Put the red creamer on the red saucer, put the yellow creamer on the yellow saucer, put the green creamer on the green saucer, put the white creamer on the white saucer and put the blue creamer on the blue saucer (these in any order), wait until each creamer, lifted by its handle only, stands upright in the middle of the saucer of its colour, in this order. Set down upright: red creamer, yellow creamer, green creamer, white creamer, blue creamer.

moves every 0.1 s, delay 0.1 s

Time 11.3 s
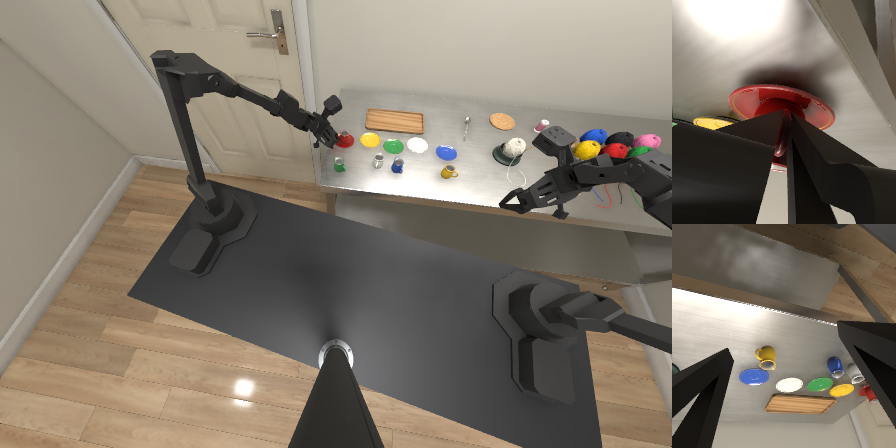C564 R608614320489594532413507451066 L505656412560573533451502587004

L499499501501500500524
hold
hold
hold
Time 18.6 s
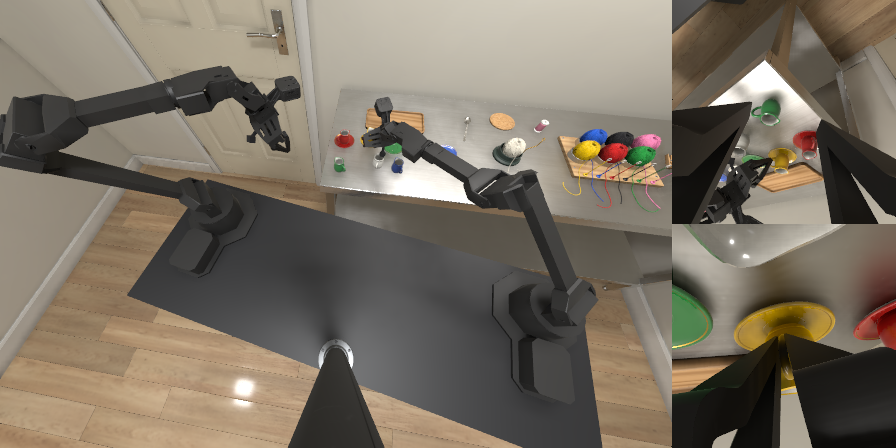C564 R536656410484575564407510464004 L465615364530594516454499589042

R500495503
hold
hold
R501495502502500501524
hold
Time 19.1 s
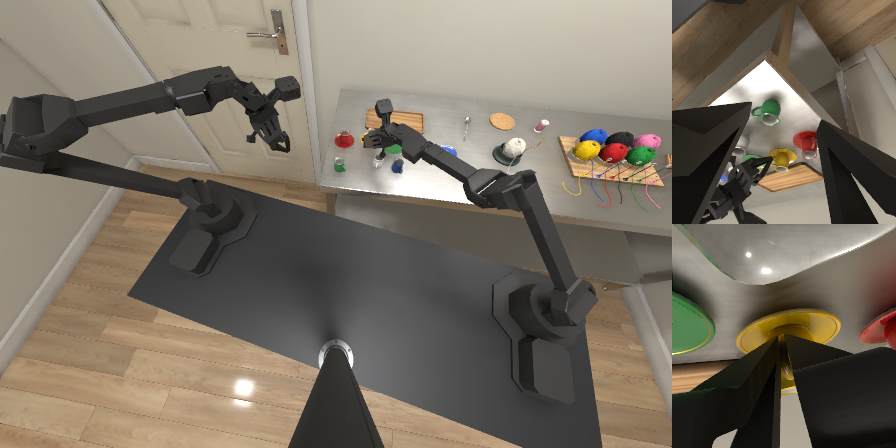C564 R536657411483574565407510465006 L465615364530594516454499589042

hold
hold
R500477502502500502507
R500459498504500503500
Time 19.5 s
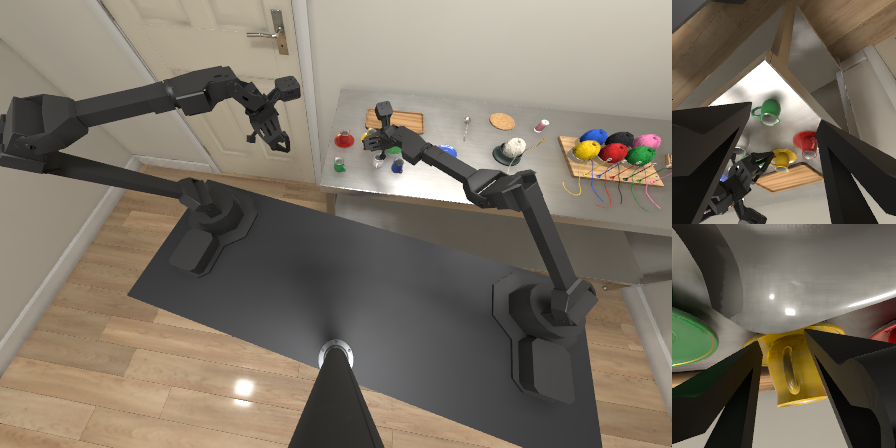C564 R536659410484575564407510464035 L465615364530594516454499589042

R499443487504503503507
R497430473503507504500
R490428461502512504500
R481439452499515504500
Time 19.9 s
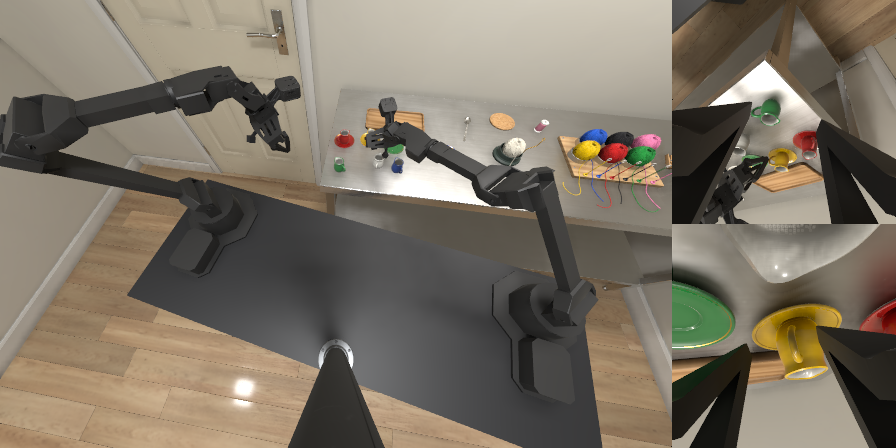C564 R538651406487575564405509470042 L465615364530594516454499589042

R474457448497518503500
R471476447496520501500
R471485448495521500500
R470488450495522501500
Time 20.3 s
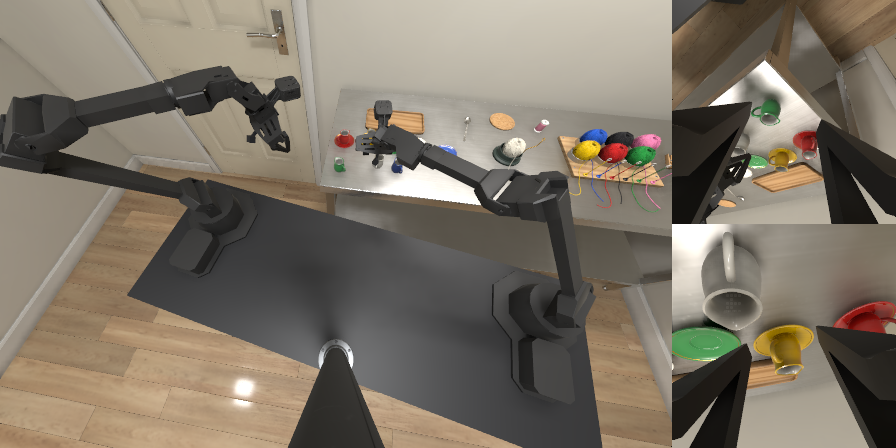C564 R531644389499580561401506491042 L465615364530594516454499589042

R472495453494520501500 L501494500501500499500
R475494458495517501500
R479495469497512502500
R486498483499507502500
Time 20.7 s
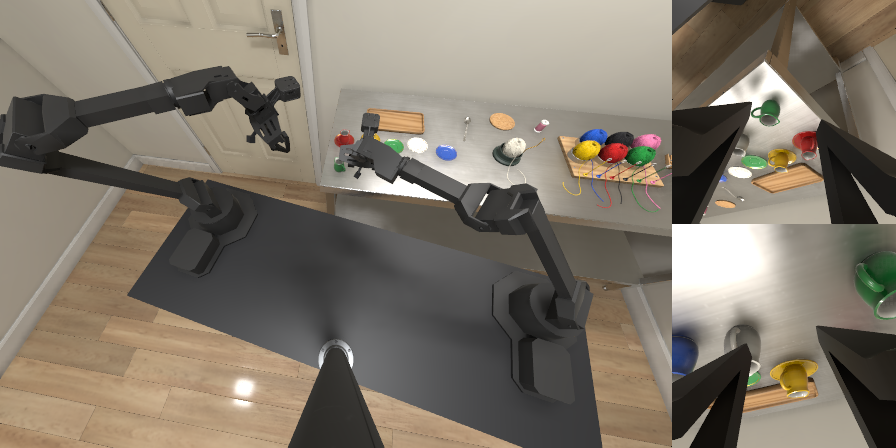C564 R523645373512584553401507512042 L465615364529594516454499589042

R492499494
R497496501501502502500
hold
R499490503
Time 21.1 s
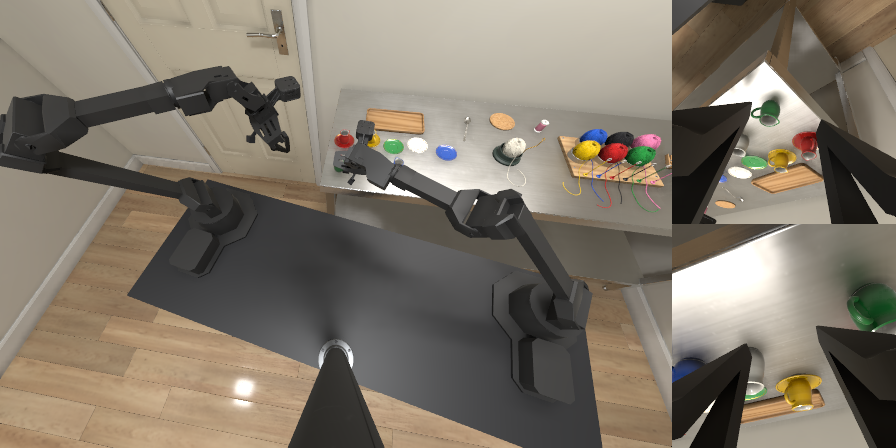C564 R520648370514584551402507516042 L465615364529594516454499589042

hold
R502485502 L505496501
R508476499503500503500 L510498503
R519469494503498503500 L518502506
R532456488504495504500 L527505509
R543452483503492504500 L535508511
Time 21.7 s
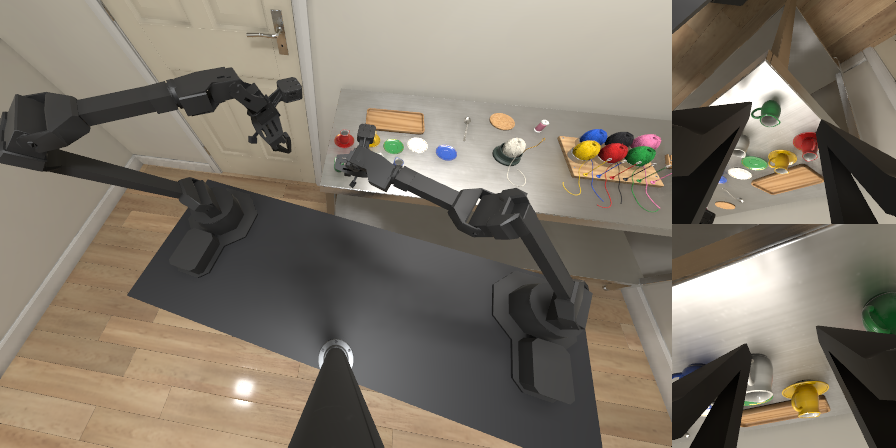C564 R523649368515585550402509515042 L467616364529594516454499589042

R551458477500489503500 L541510513
R554465474498487502500 L545512514502499498500
R554469471497486502500 L548513514
R554469470497486502500 L550514513
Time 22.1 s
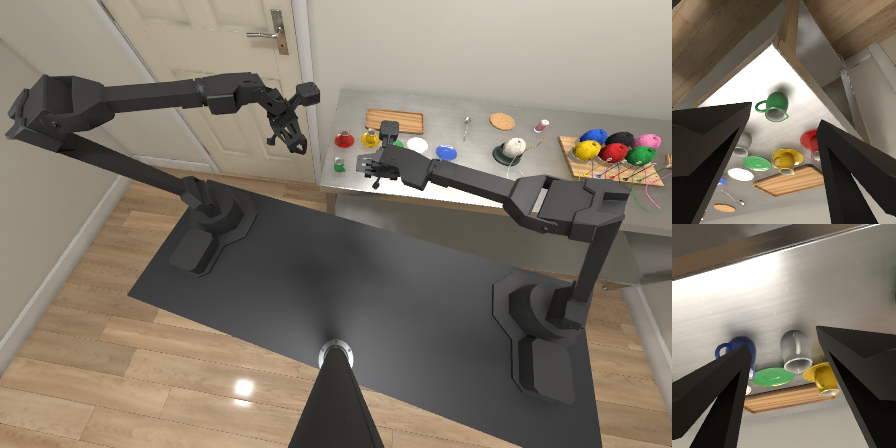C564 R540640360509586550400509502042 L479622368529594517453499588042

R554469468498486502500 L550515513
R554469468498486502500 L550515513501500498500
R554470468498487502500 L550515513501499497500
R554472469497487502500 L549515513
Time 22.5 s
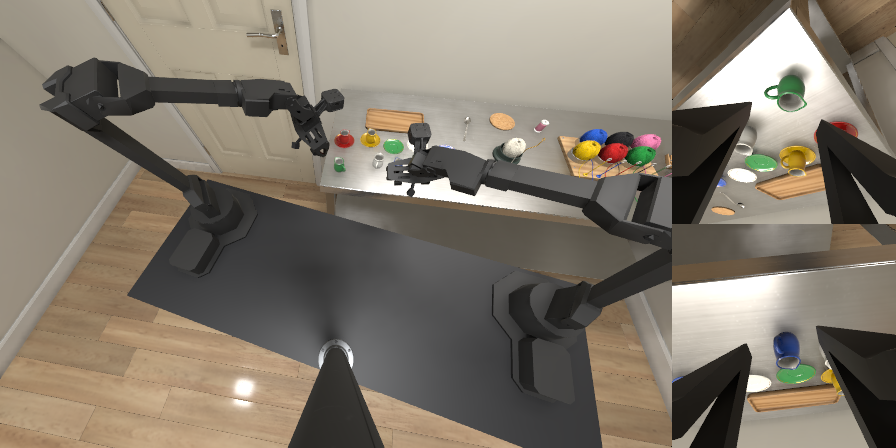C564 R557634349502589546402510485042 L493628372528594517452499588042

R554474469497487502500 L549514513
R554475468497488501500 L549514513502499498500
R554476467497488501500 L549513513
R555477466496488501500 L549513513501499498500
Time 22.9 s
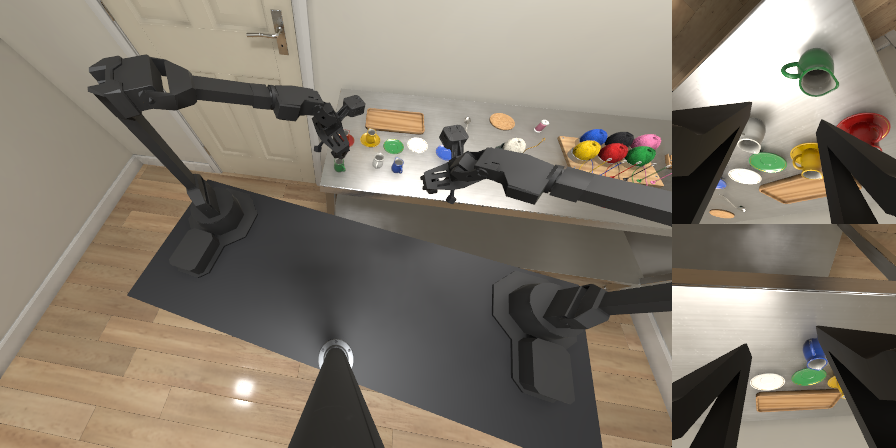C564 R573629340497591542405510471042 L505634375528594517451499587042

R557479466495488500500 L548513513
R556480466495489500500 L546512513501499498500
R554481466496490501500 L542511511
R549481467496492501500 L537510509
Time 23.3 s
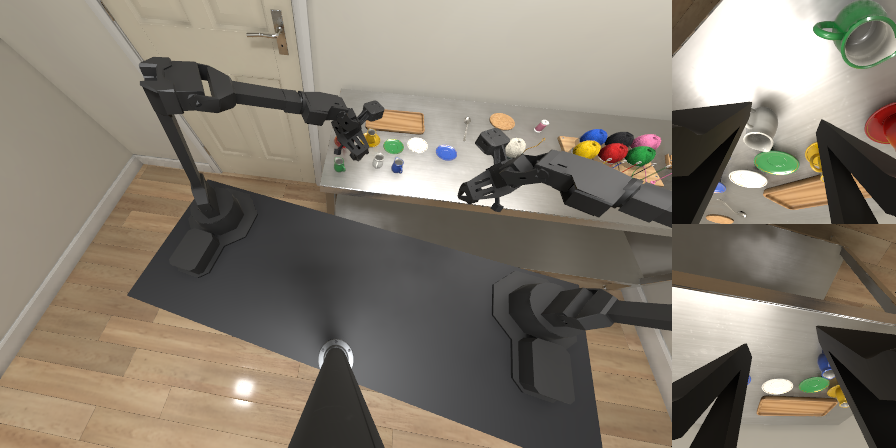C564 R593623329492593535412510454042 L520642380528594518450499586042

R543482471497495501500 L530508507501500499500
R534484476498497501500 L523506506
R525487482 L518504505501500498500
R516491489 L513501504
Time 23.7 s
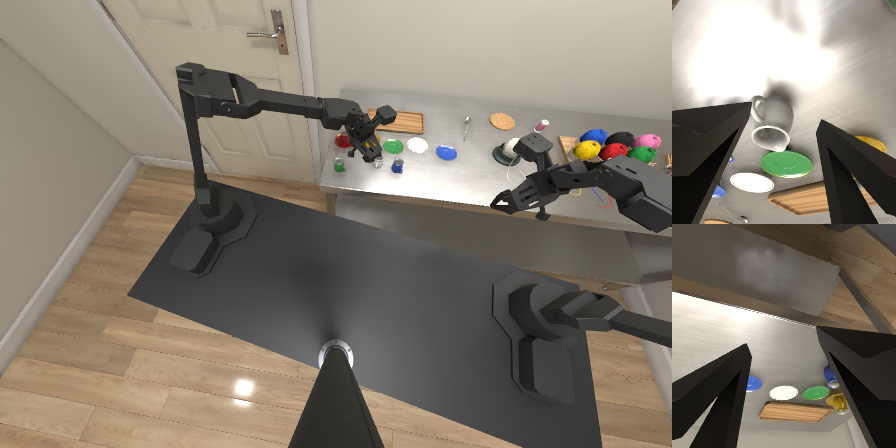C564 R606618320490595531415508448042 L528647382527595518449498586042

R509494494 L510498503
R504496497
hold
hold
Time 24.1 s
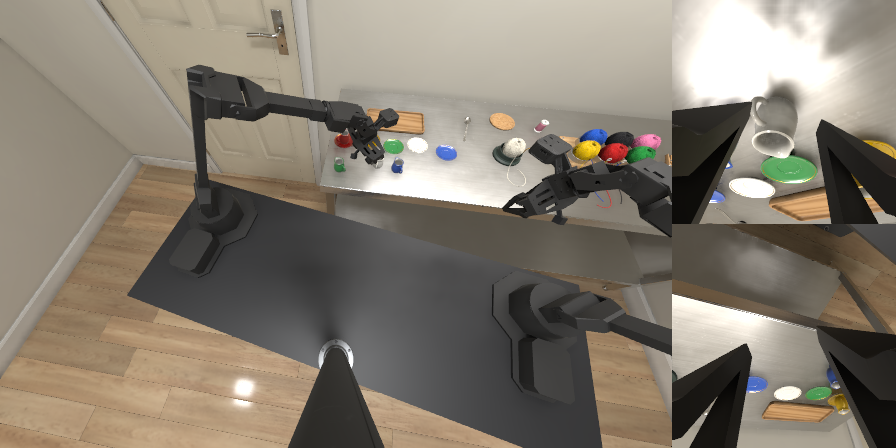C564 R609617318490595530415508448042 L530649382527595518449498586042

L508490499501498497500
L509490497501496498500
L509489495501491498500
L509489494501487499500
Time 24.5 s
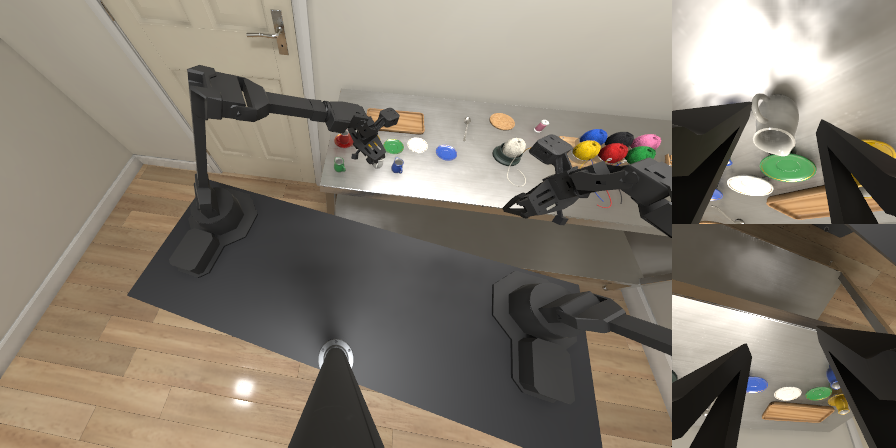C564 R609617318490595530415507448042 L531648382527594519445498584042

L509489495502483498500
L509489496502481498500
L509488496502479498500
L509488496502479498500
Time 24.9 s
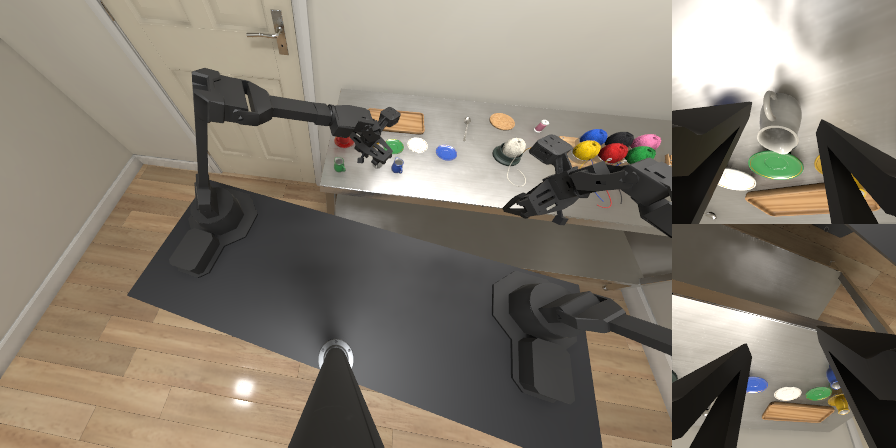C564 R609617318490595530415507448042 L532647380523594524430498572042

L509488496502479498500
L509488496502479498500
L509489496502479498500
L508490496502480499500
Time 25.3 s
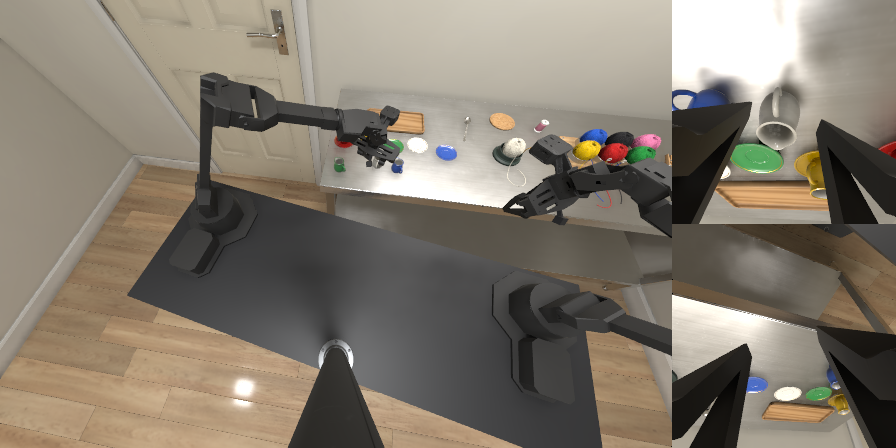C564 R609617318490595530415507448042 L534646378515594531413498549042

L508491497501483499500
L508493498501486498500
L508496502501491498500
L508499504501495497500
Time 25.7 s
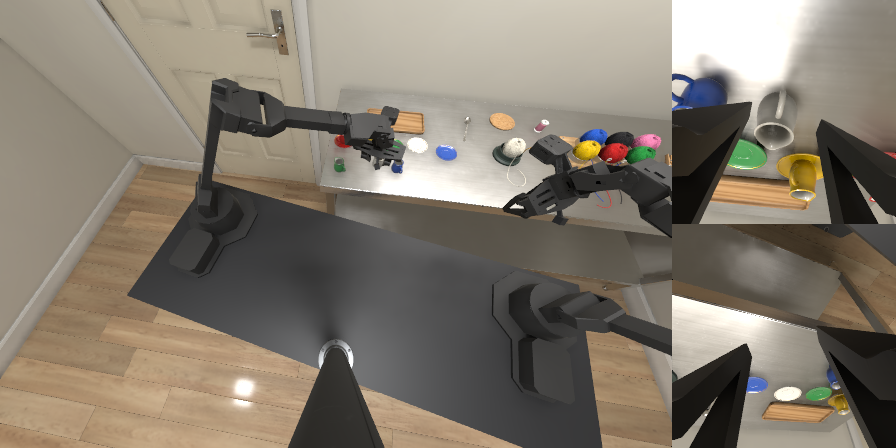C564 R609617318490595530415507448042 L535646377510594533405498532042

L507498504
hold
hold
hold
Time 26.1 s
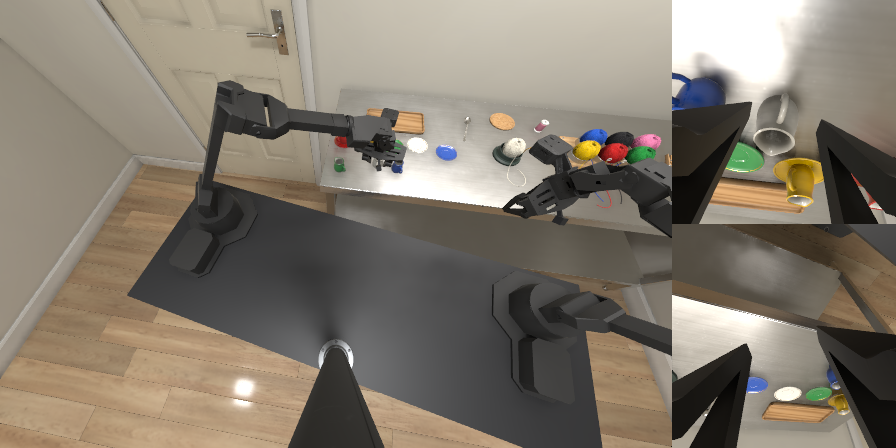C564 R609617318490595530415507448042 L535647378509594533405498531042

L506499506
L507505509501500498493
L508512512501499498500
L508515513501499498493
L508512512
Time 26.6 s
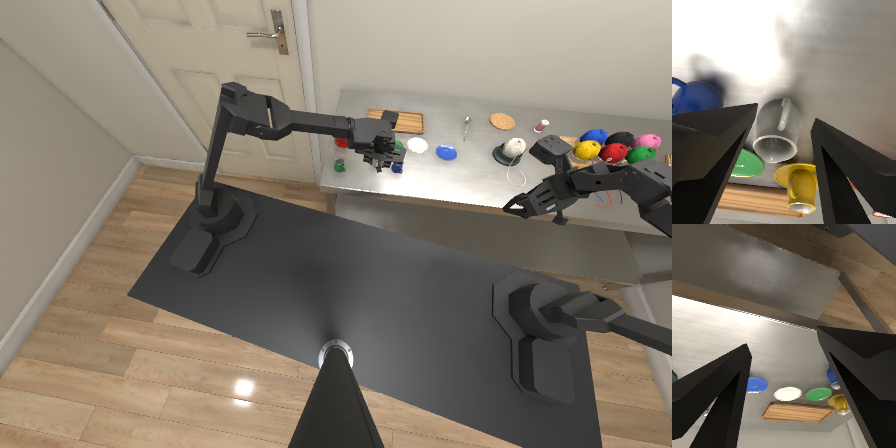C564 R609617318490595530415507448042 L536652379509594533405498531028

L507508510
hold
L506496506
hold
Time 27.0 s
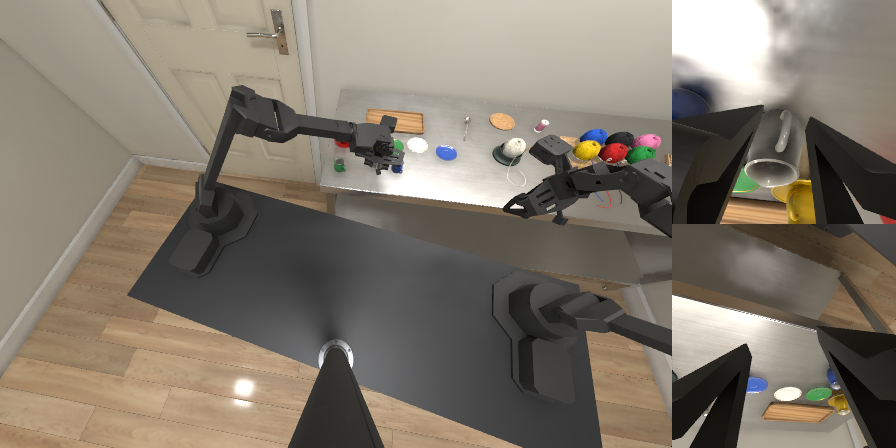C564 R609617318490595530415507448042 L537656381508594533405498531028

hold
L505492504501500497472
hold
hold
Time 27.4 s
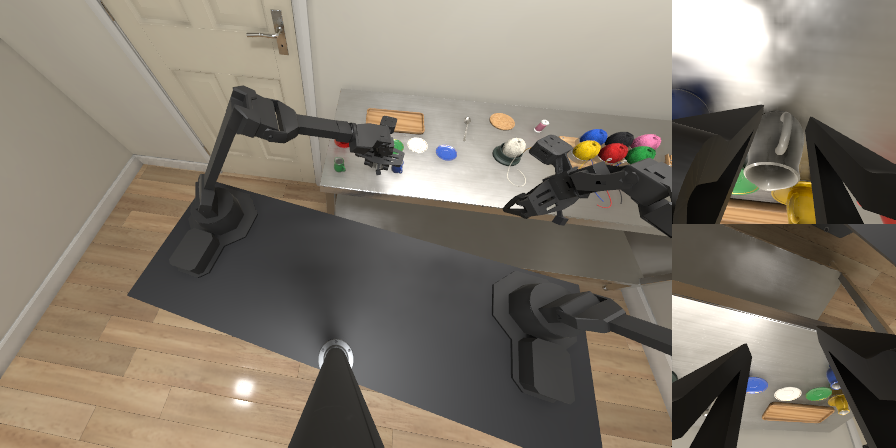C564 R609617318490595530415507448042 L537657381509594533405498531016

hold
L504490503
L505480503501500497500
L505468501502501496500
L505456495501505496500
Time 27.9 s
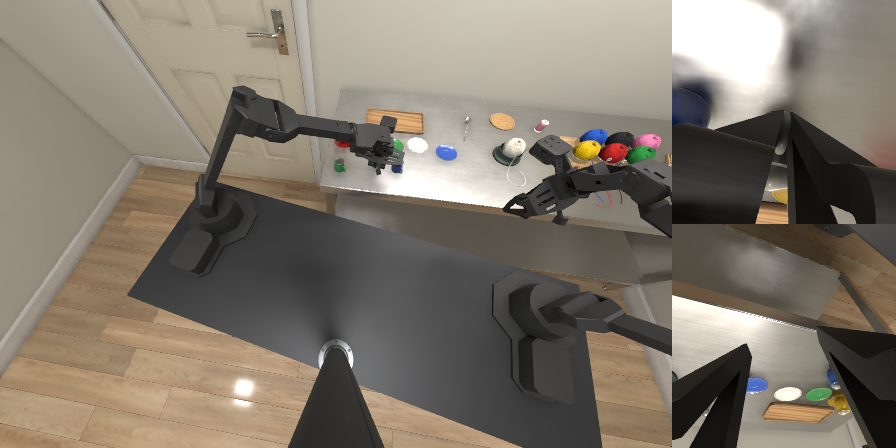C564 R609617318490595530415507448042 L537657381509594533405498531004

L506447487501509496500
L509446472501515495500
L511455458500518495500
L511470453500517495500
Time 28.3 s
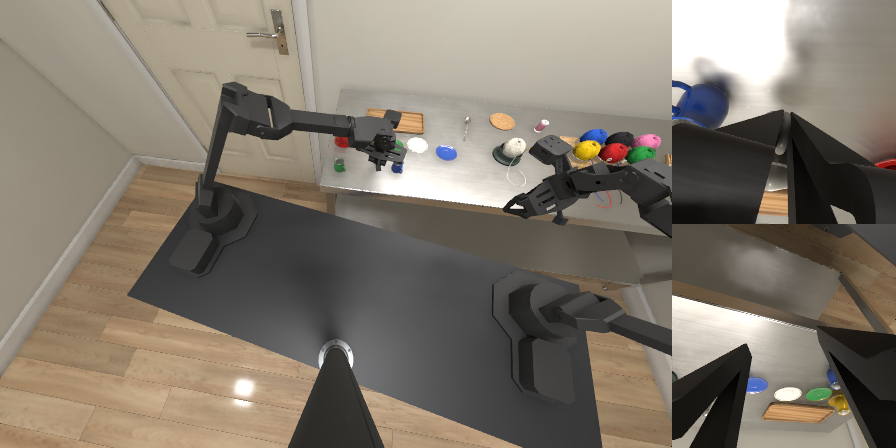C564 R609617318490595530415507448042 L537648378511594532409497540004

L510482458500515495500
L507495473501509496500
L504502488501504498500
L502500498
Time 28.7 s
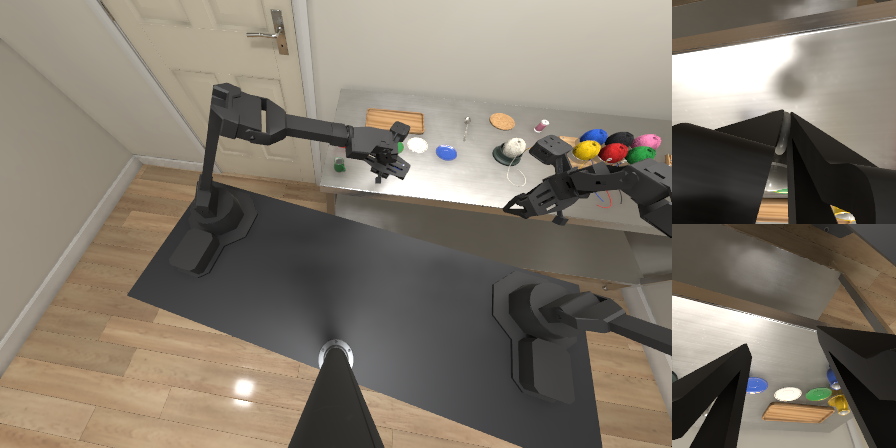C564 R609617318490595530415507448042 L539649364516594529416498554004

L502498501
hold
hold
L502503501
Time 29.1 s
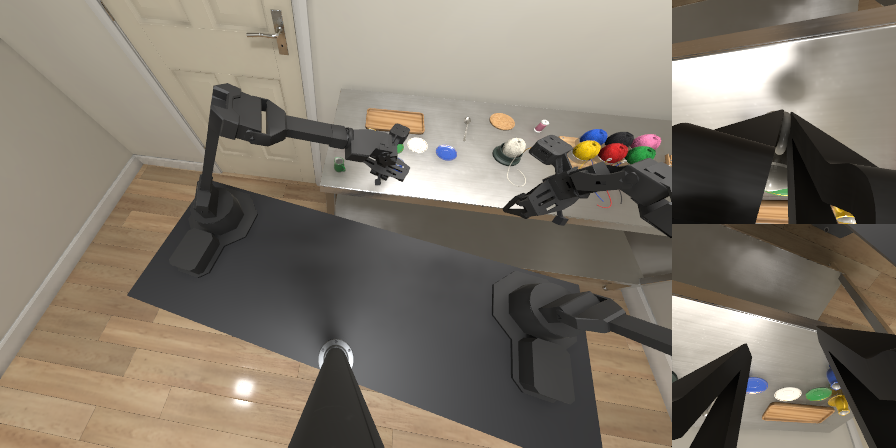C564 R609617318490595530415507448042 L539649364516594529416498554004

L502509502500501500500
L501516504
L500517505
L500514506
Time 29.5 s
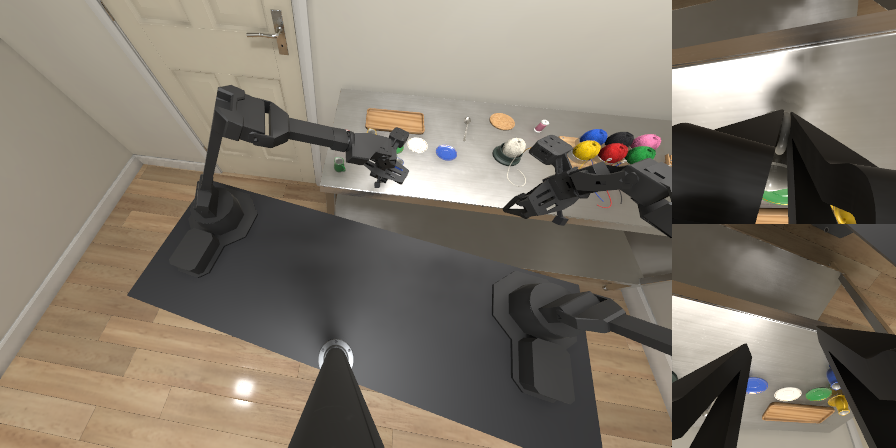C564 R609617318490595530415507448042 L539654365516594529416497555004

L501509505
hold
hold
hold
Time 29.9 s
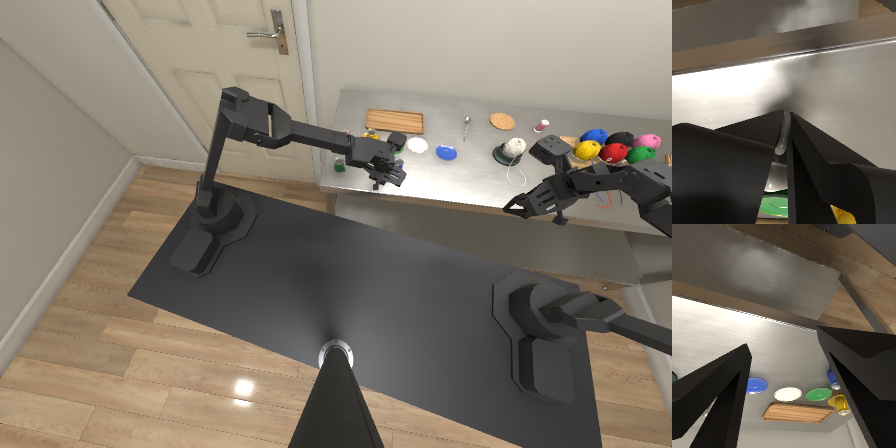C564 R610617318490595530415507448042 L539657365516594529416497555004

L501499502500499499524
hold
hold
hold
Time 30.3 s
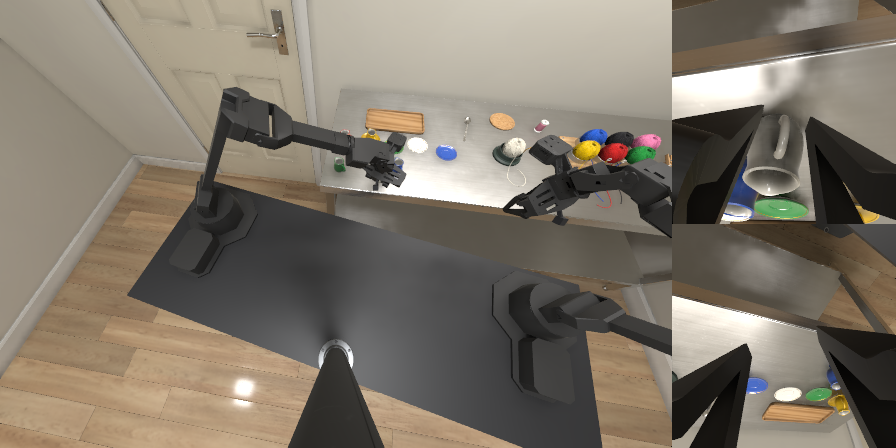C564 R610617318490595530415507448042 L539657365516594529416497555028

R499497502 L502494502500500499507
R493499506 L501481499501500498500
R484502513502501501500 L500467496501500497507
R469506523503505501500 L493454492501502496500
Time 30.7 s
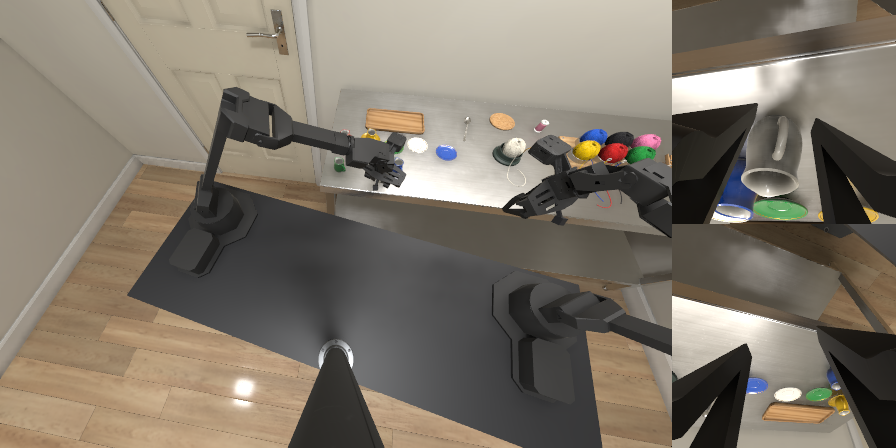C564 R608618318490595529415507448042 L538657365514595529416496554042

R456508531505510501500 L484443489501504495500
R448509534506515501500 L472444491500507495500
R446510534507517501500 L461451497500510495500
R446510534507519501500 L454457502500511496500
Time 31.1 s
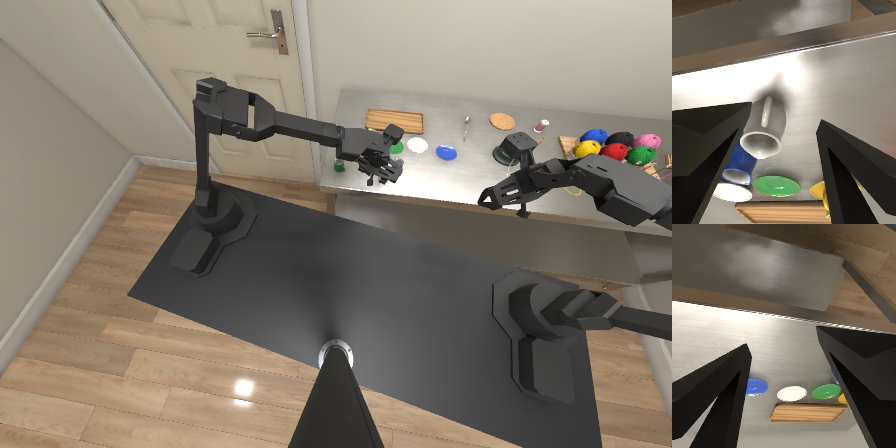C564 R595623327495594534407508464042 L530645362517595528420497560042

R447510534506519501500 L450461506500511495500
R447510533506520501500 L447464507500510496500
R446510533505520501500 L446467505500511496500
R446511532505521501500 L445468502500511496500
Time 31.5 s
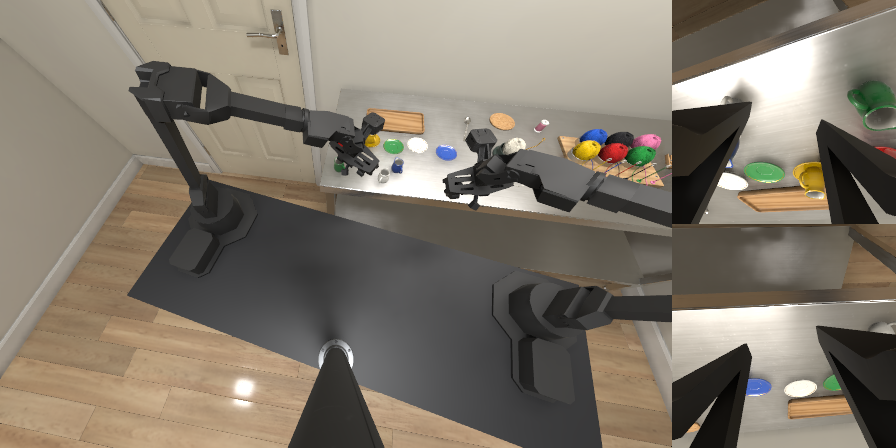C564 R581628335502593538402508485042 L515638363521595525428498569042

R446512532505521501500 L445469500500512497500
R447512532505521501500 L444469500500511497500
R447511533505521501500 L443470500500511498500
R448510533505521501500 L441471501499511498500
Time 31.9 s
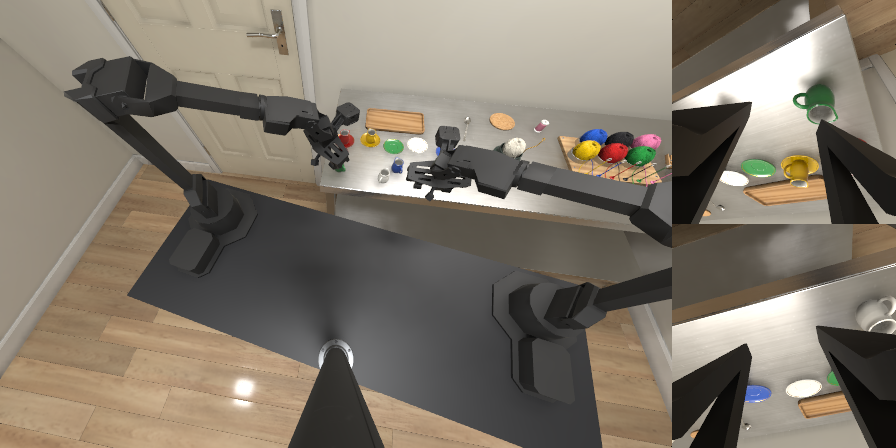C564 R562634346512591539401508513042 L495629363525595521440498580042

R449510532505522502500 L441471502499511499500
R450511531505522502500 L444471501499510498500
R451511529504521502500 L448473500499509498500
R455510526504517502500 L454476498499507498500
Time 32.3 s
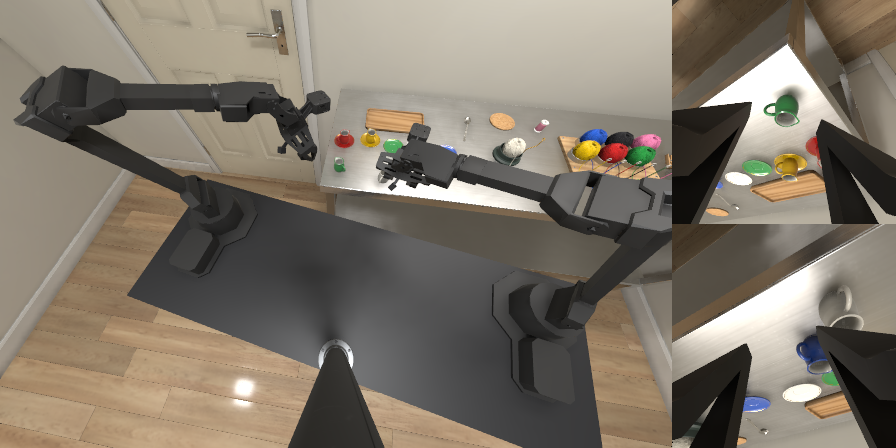C564 R547640356521590538408506538042 L477622364527595516451499587042

R462509523503513502500 L461479498
R474508518 L470484498500502499500
R485506514502504501500 L479488499
R493502509 L487492499
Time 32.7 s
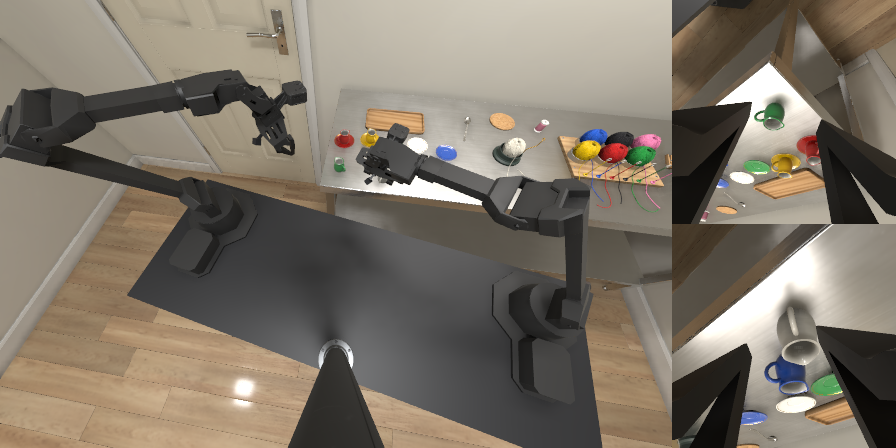C564 R537646361526589537412505548042 L466617364528595515455500589042

hold
R498493505
R498491505502501502500
hold
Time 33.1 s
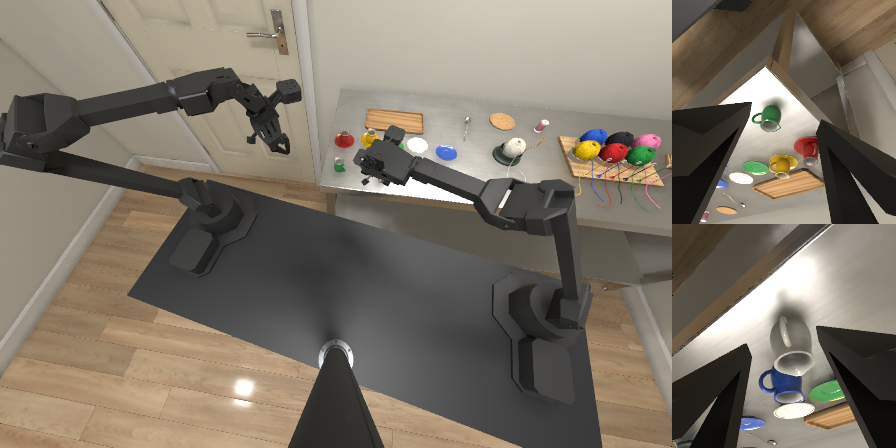C564 R537647362526589537413505548042 L465616363528595515455500589042

R500492504
R502500505501500502500
R505508507500499502493
R506517510499498501500
R507521512499498501492
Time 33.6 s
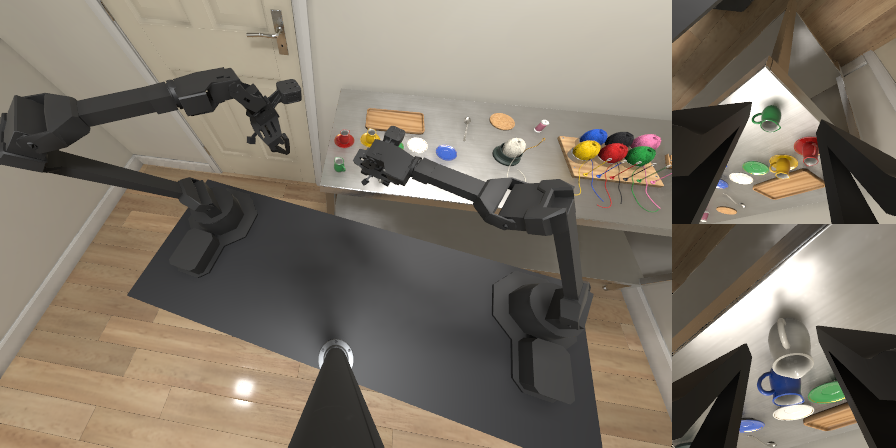C564 R537649362525590537412505548035 L465616363528595514455500589042

R505519511500498501500
R503513509
hold
hold
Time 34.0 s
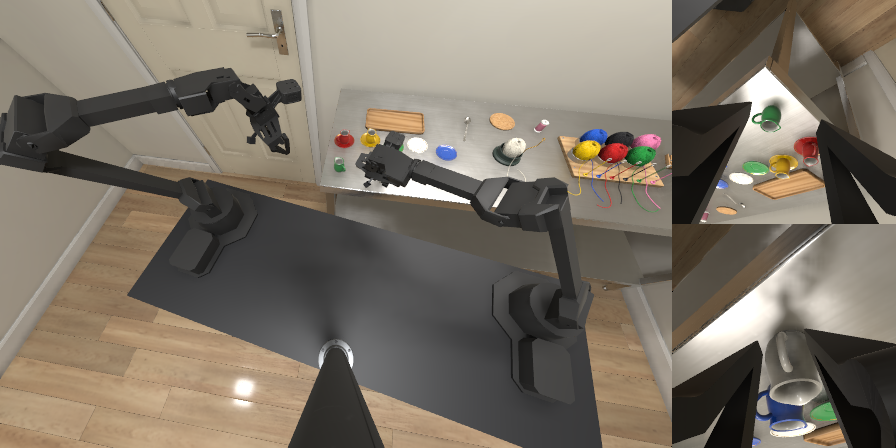C564 R539656365524590536412505546028 L465616363528595514455500589042

hold
hold
R500496502501499501472
hold
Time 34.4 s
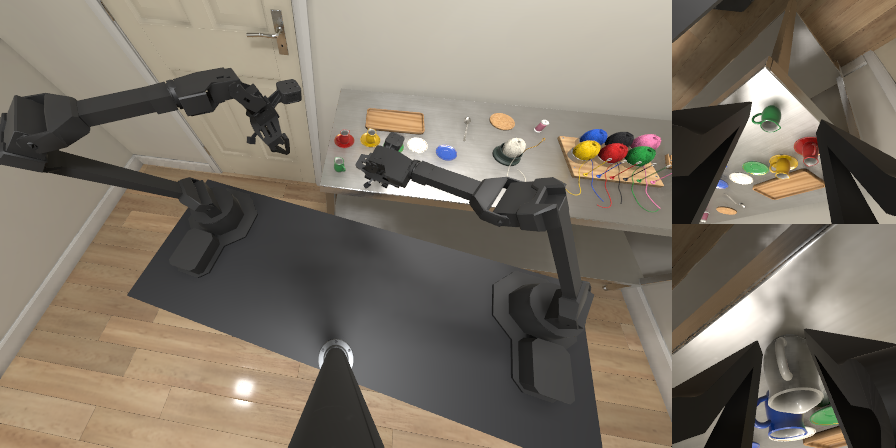C564 R539657365524590536411505546025 L465616363528595514455500589042

hold
R500494503501500501500
R500491503
R499477505502501502500
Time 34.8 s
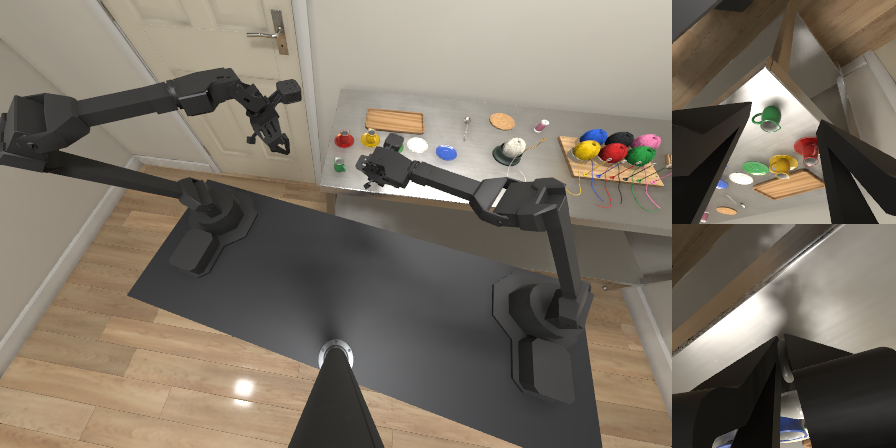C564 R539657365524590536411505546004 L465616363528595514455500589042

R498460507503501504500
R499442509504499505500
R502428511504495505500
R512421518504491505500
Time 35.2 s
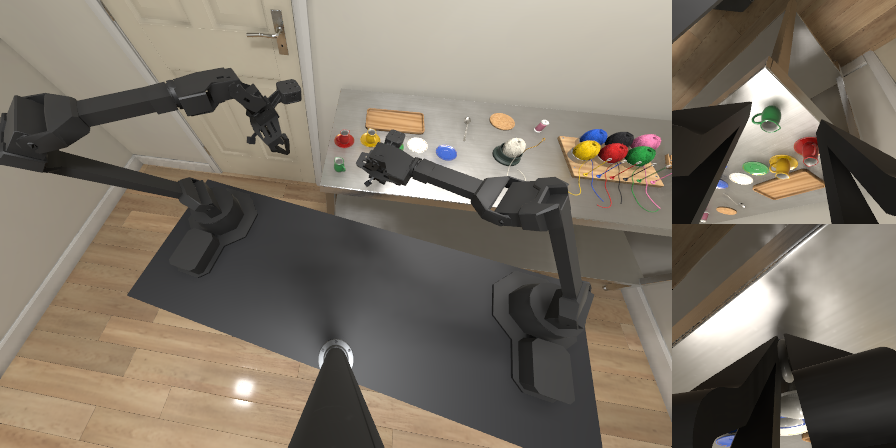C564 R540653366524590536411506545004 L465616363528595514455500589042

R523427526503488504500
R536441537503486503500
R546456545503486502500
R550470549502485502500
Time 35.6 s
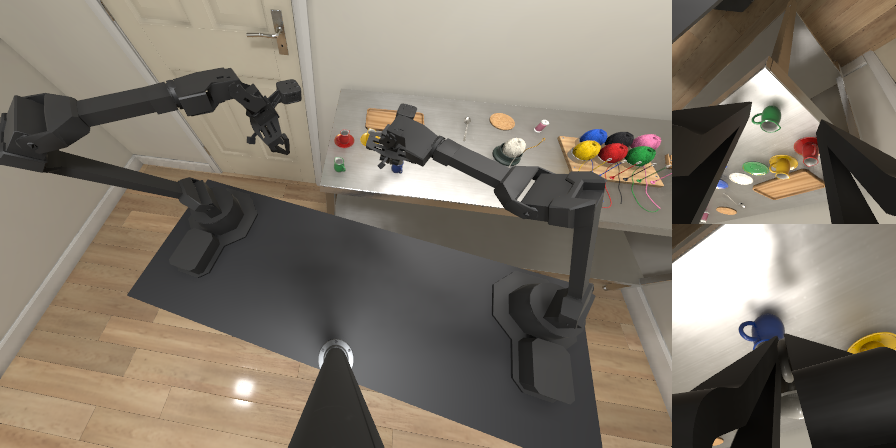C564 R548637375518590539404507528004 L465616363528595514455500589042

R551479549502485502500
R549487549502485502500
R548493549501485502500
R546496549501484502500
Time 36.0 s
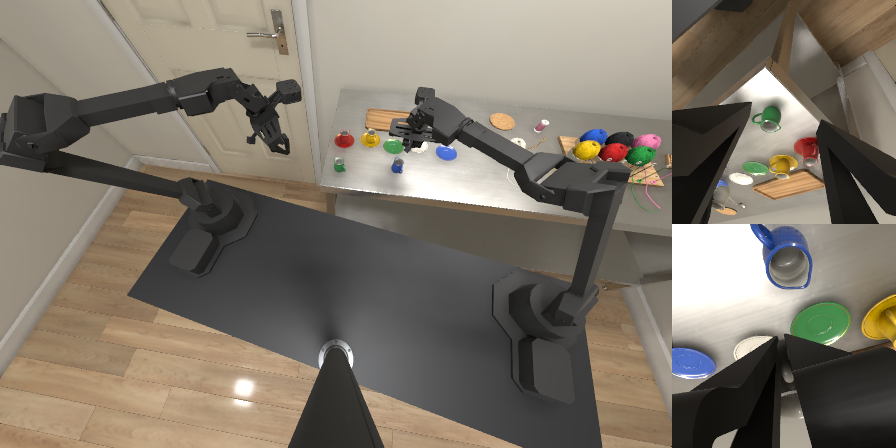C564 R564637390512591539401508510004 L465616363528595514455500589042

R544502547501485502500
R537513539501488502500
R528519529501492502500
R515520517501495502500
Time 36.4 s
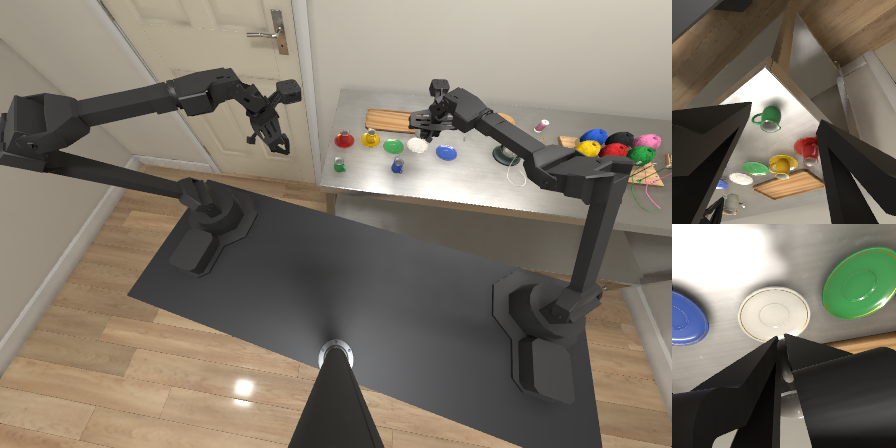C564 R577642401506592539400509496004 L465616363528595514455500589042

R505517508
R499510503501498501500
hold
hold
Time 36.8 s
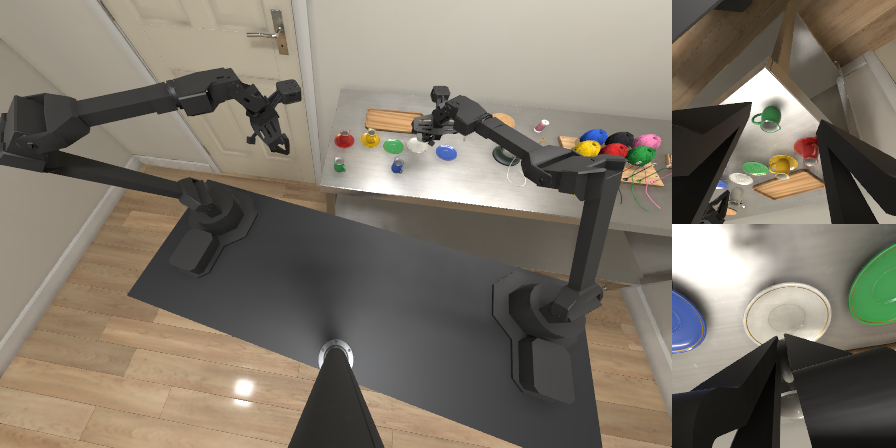C564 R580649404504592539401508493004 L465616363528595514455500589042

hold
R498501501500499501500
R497507500500498500500
R497513501499498500500
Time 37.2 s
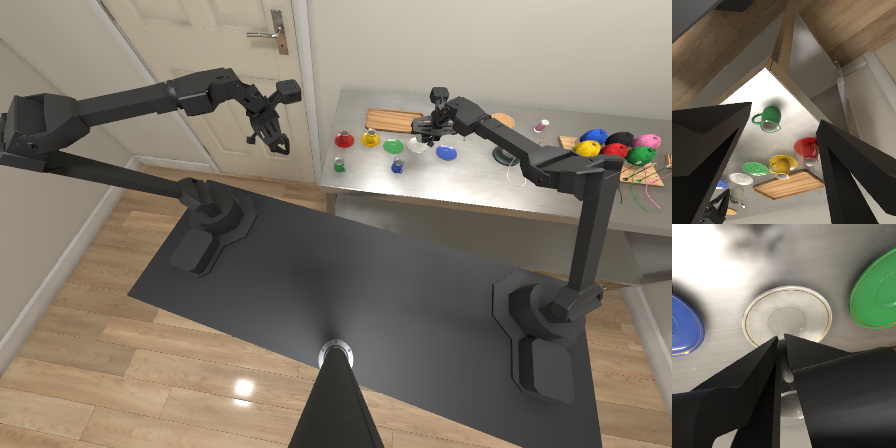C564 R580650404504593538401508492004 L465616363528595514455500589042

R497515501500498500500
R497512501
R498507502
R498501502
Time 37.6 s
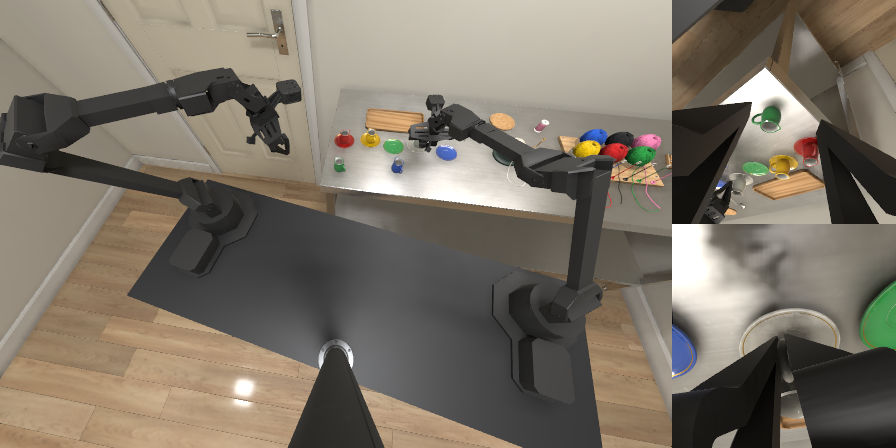C564 R580656403504593536401508491004 L465617363528595514455500589042

hold
hold
R499495502501500500524
hold
hold
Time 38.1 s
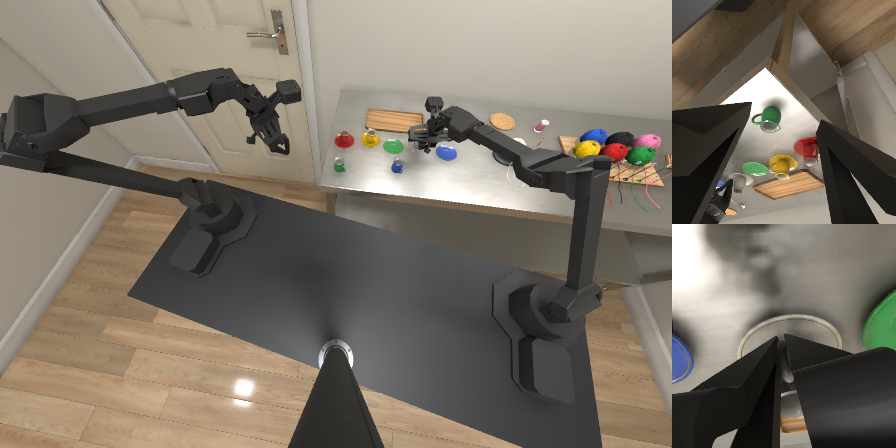C564 R579657403504593537401508490006 L465617363528595514455500589042

R498492502
R498489502502500501507
R498474501503500502500
R495458498504500502507
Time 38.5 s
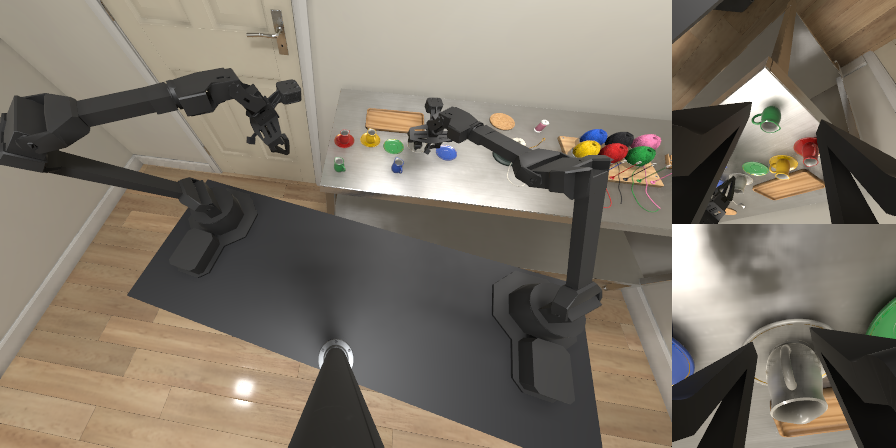C564 R580658403504593536401508490035 L465617363528595514455500589042

R484447489505497502500
R467440480507493503500
R448448474508487503500
R434461471509483503500
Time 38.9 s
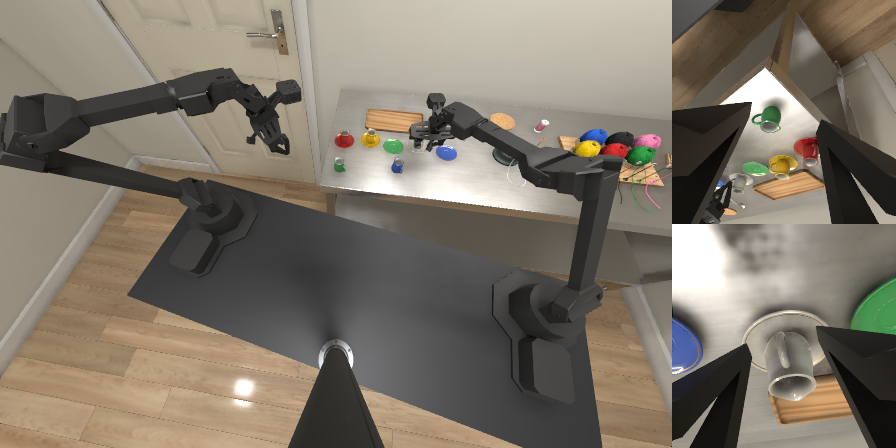C564 R578651400503593536401508489042 L465617363528595514455500589042

R428472472509480503500
R427478473508480503500
R429483475508480503500
R429486475507481504500
